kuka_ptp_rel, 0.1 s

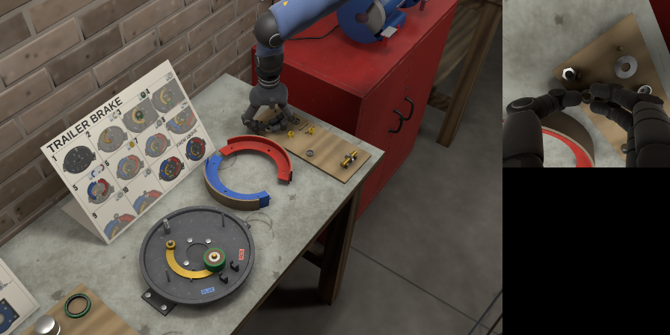R joints 92 44 -127 78 -55 7 -84, 830 -478 17, 0 0 -100, -87 -49 0, 11, tips 0 -18 157, 15 14 159, -15 17 160. Torso joints 904. Base. Camera 519 645 1140, 21 -63 -74, -95 -30 -1

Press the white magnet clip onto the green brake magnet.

PTP_REL {A1 0.96, A2 -0.28, A3 0.39, A4 1.53, A5 -0.96, A6 -0.29, A7 0.17}
GRIP(0.0)
SET_middle({middle_x 0.0, middle_y 1.1, middle_z 0.2})
